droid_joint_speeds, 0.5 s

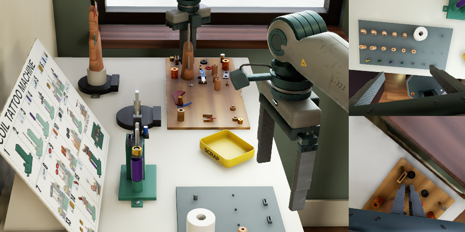R joints 44 82 -67 95 82 -69 87, 457 -618 25, 0 0 -100, -96 -29 0, 11. L joints 73 42 -73 118 81 -101 73, 528 194 178, 0 0 -100, 0 -100 0, 128. Torso joints 754. Base. Camera 914 925 767, -23 -83 -50, -97 25 1

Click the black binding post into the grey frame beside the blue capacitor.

[0.14, -0.06, 0.09, -0.01, 0.00, -0.24, 0.10, 1.00, 0.00, 0.00, 0.00, 0.00, 0.00, 0.00, 0.00, 0.00, 0.000, 0.000, 0.000, 0.000]
